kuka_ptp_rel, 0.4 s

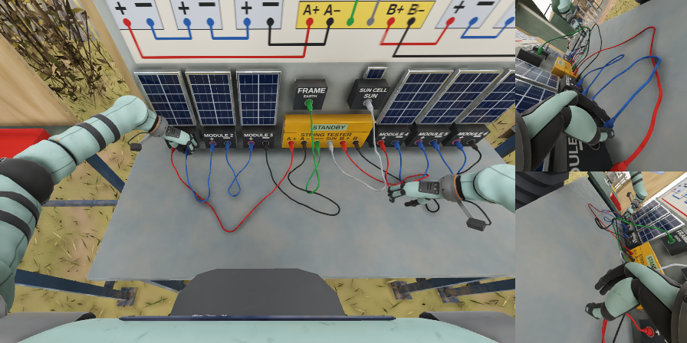R joints -1 83 -24 102 125 -48 -61, 350 -410 86, 13 -6 -99, 42 91 0, 26, tips 13 20 105, 18 58 105, 3 59 106. L joints 53 47 -56 60 129 -72 -67, 543 238 80, 16 0 -99, 0 100 0, 9, tips 12 -27 105, 18 -48 105, 4 -48 106. Torso joints 390. Base. Head 0 54. Camera 73 -1 632, 57 0 -82, 0 -100 0

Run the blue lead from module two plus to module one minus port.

R: PTP_REL {A1 0.33, A2 -0.15, A3 -0.20, A4 -0.17, A5 -0.10, A6 -0.18, A7 0.18}
R: GRIP(25.5)
L: PTP_REL {A1 0.75, A2 -1.36, A3 0.40, A4 -2.93, A5 0.38, A6 -0.90, A7 -1.29}
L: GRIP(0.0)
L: SET_thumb({thumb_x -0.1, thumb_y -1.4, thumb_z -0.8})
